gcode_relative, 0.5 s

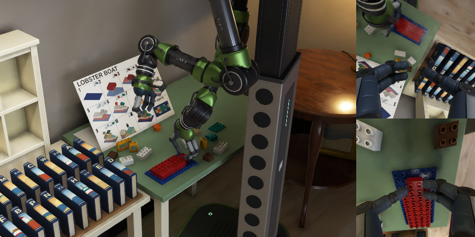R 169 151 769, 0 4 -100, -94 34 1, 26, tips 0 -23 130, 12 21 130, -12 21 130. L 274 265 996, 0 0 -100, -5 100 0, 26, tips 0 22 130, 12 -21 131, -12 -21 131. Base. Camera -534 1718 1967, 36 -78 -51, -91 -42 1

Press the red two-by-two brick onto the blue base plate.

T1 G91 G1 X-22.0 Y8.4 Z-0.6 A-2.2 B0.1 C0.0 S29.6
T2 G91 G1 X0.1 Y-0.3 Z0.1 A0.0 B0.0 C0.0 S25.6
